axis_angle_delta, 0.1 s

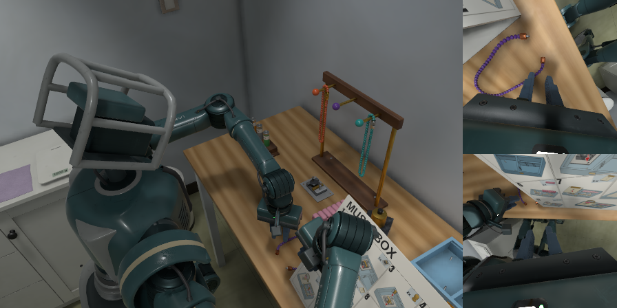R 329 -281 1005, -4 42 -91, 8 -90 -42, 24. L 367 -102 850, 0 0 -100, -65 76 0, 22. Base. Camera 60 -622 1690, 27 71 -65, 89 -44 -11

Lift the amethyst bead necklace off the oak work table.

left position: 0.0 0.0 0.0
base: 0.0 0.0 0.0
